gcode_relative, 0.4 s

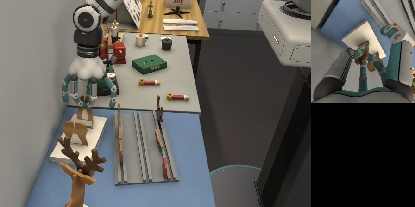R 683 204 99, 4 18 -98, 0 98 18, 4, tips 0 -7 146, 70 -23 147, 7 10 143, -6 9 143, -70 -23 147. Base. Camera 454 952 637, 3 -82 -57, -100 -8 6

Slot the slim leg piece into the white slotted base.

G91 G1 X0.9 Y1.3 Z-5.1 A0.0 B0.0 C0.0 S0.0
